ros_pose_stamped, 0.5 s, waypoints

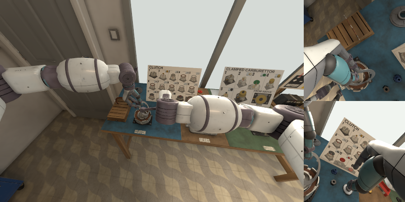R 613 -14 178, 34 -3 -94, 94 -9 34, 22, tips 21 28 154, 23 87 154, 8 55 93. L 637 143 140, 2 -59 -81, -4 -81 59, 0, tips 21 -49 153, 30 -65 155, 6 -67 154. Base. Head 6 46. Camera 184 9 647, 69 8 -72, 11 -99 0
right_pose: {position: {x: 0.6134, y: -0.0144, z: 0.1783}, orientation: {x: 0.727, y: 0.665, z: 0.117, w: 0.125}}
right_gripper: {position: 0.0222}
right_thumb: {thumb_x: 0.0215, thumb_y: 0.0284, thumb_z: 0.1536}
right_index: {index_x: 0.0228, index_y: 0.0872, index_z: 0.1544}
right_middle: {middle_x: 0.0082, middle_y: 0.0546, middle_z: 0.0931}
left_pose: {position: {x: 0.6373, y: 0.1428, z: 0.1403}, orientation: {x: 0.951, y: -0.016, z: 0.016, w: 0.308}}
left_gripper: {position: 0.0000}
left_thumb: {thumb_x: 0.0213, thumb_y: -0.0490, thumb_z: 0.1526}
left_index: {index_x: 0.0299, index_y: -0.0652, index_z: 0.1545}
left_middle: {middle_x: 0.0059, middle_y: -0.0666, middle_z: 0.1536}
base: {forward: 0.0000, left: 0.0000, turn_left: 0.000}
head: {pan: 0.109, tilt: 0.799}

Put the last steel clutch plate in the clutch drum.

right_gripper: {position: 0.0225}
right_thumb: {thumb_x: 0.0215, thumb_y: 0.0280, thumb_z: 0.1532}
right_index: {index_x: 0.0226, index_y: 0.0876, index_z: 0.1544}
right_middle: {middle_x: 0.0081, middle_y: 0.0546, middle_z: 0.0932}
left_pose: {position: {x: 0.6235, y: 0.1551, z: 0.1486}, orientation: {x: 0.937, y: -0.008, z: -0.006, w: 0.350}}
left_thumb: {thumb_x: 0.0242, thumb_y: -0.0707, thumb_z: 0.1441}
left_index: {index_x: 0.0290, index_y: -0.0495, index_z: 0.1478}
left_middle: {middle_x: 0.0063, middle_y: -0.0610, middle_z: 0.1511}
base: {forward: 0.0000, left: -0.0002, turn_left: 0.000}
head: {pan: 0.107, tilt: 0.799}
